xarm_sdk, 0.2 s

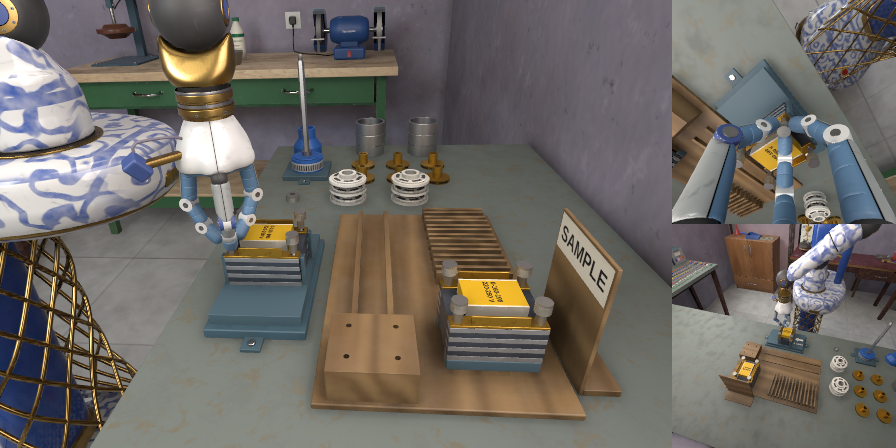R 358 -114 94, 0 1 -100, -37 93 1, 14, tips 0 -15 147, 13 7 147, -12 9 147. Base. Camera 541 -579 355, -9 88 -47, 100 8 -3
arm.set_servo_cartesian([358.4, -114.5, 93.5, 179.7, 0.1, -158.4])
arm.set_gripper_position(84)
arm.move_thumb(0.0, -15.2, 146.9)
arm.move_index(13.3, 7.2, 146.5)
arm.move_middle(-11.9, 8.5, 147.3)
base.move(0.0, 0.0, 0.0)

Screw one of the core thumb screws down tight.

arm.set_servo_cartesian([359.0, -115.1, 93.3, 179.7, 0.1, -159.2])
arm.set_gripper_position(106)
arm.move_thumb(0.0, -17.2, 146.9)
arm.move_index(14.5, 7.9, 146.6)
arm.move_middle(-14.5, 9.4, 147.3)
base.move(-0.1, -0.1, 0.0)
